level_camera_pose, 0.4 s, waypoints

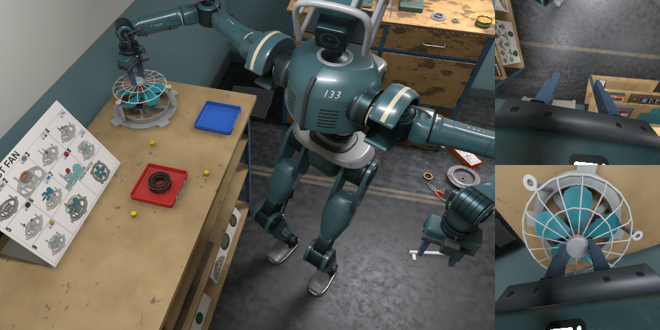R -438 921 1256, 0 100 0, -44 0 -90, 39. L 438 869 468, 0 100 0, 92 0 -40, 60. Base. Camera 1065, -1 75 66, 100 2 0
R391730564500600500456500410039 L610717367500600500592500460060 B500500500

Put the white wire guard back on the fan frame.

R391731564500600500456500410000
